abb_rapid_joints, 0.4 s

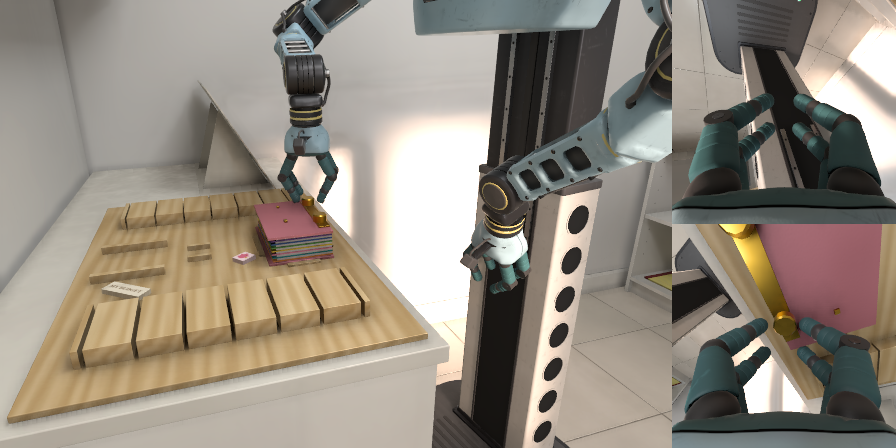R joints 45 52 -86 121 -129 82 -75, 312 -174 884, -4 -6 -100, 84 -55 0, 32, tips 18 -24 131, 19 24 131, -19 23 131, -19 -24 131. L joints 32 45 -114 110 -140 38 3, 74 86 760, -31 -35 -88, 22 -93 29, 19, tips 19 18 131, 19 -18 131, -19 -18 131, -19 18 131. Torso joints 831. Base. Camera 666 633 1140, -43 -84 -34, -89 46 -2
T_ROB_R: MoveAbsJ [45.4,51.7,-86.0,120.6,-129.2,81.7,-74.6], vmax, fine, tool0;
T_ROB_R: g_MoveTo 31.7;
T_ROB_R: Set_thumb [18.1,-24.2,131.1];
T_ROB_R: Set_index [18.6,23.7,131.1];
T_ROB_R: Set_middle [-18.6,23.4,131.1];
T_ROB_R: Set_ring [-18.6,-23.8,131.3];
T_ROB_L: MoveAbsJ [31.7,44.6,-114.0,110.1,-140.1,38.0,2.9], vmax, fine, tool0;
T_ROB_L: g_MoveTo 19.5;
T_ROB_L: Set_thumb [18.6,17.6,130.7];
T_ROB_L: Set_index [18.6,-18.1,130.8];
T_ROB_L: Set_middle [-18.6,-18.1,130.9];
T_ROB_L: Set_ring [-18.6,18.1,131.1];
Set_torso [831.2];
Set_base [0.0,0.0,0.0];

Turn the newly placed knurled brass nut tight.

T_ROB_R: MoveAbsJ [54.1,51.9,-95.4,120.8,-130.7,76.9,-131.0], vmax, fine, tool0;
T_ROB_R: g_MoveTo 31.5;
T_ROB_R: Set_thumb [18.1,-24.7,131.1];
T_ROB_R: Set_index [18.6,23.3,131.1];
T_ROB_R: Set_middle [-18.6,23.2,130.6];
T_ROB_R: Set_ring [-18.6,-23.8,131.4];
T_ROB_L: g_MoveTo 19.9;
T_ROB_L: Set_thumb [18.6,17.8,130.5];
T_ROB_L: Set_index [18.6,-18.4,130.4];
T_ROB_L: Set_middle [-18.6,-18.4,130.4];
T_ROB_L: Set_ring [-18.6,18.1,130.4];
